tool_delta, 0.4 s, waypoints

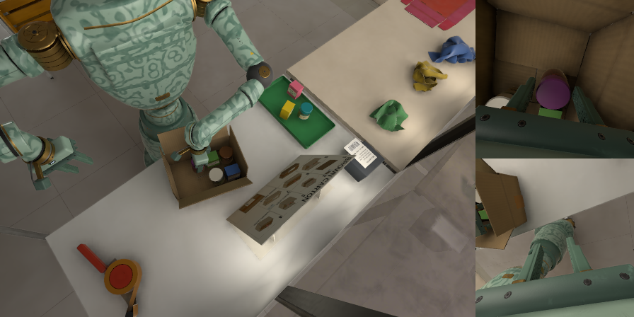R -426 723 277, 23 97 13, -84 26 -47, 40. L -119 934 379, -13 99 -6, -36 1 93, 63. Base. Camera 1765, 4 92 39, 100 -5 0

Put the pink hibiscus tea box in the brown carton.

R500500500 L502499486500500500500 B500500500
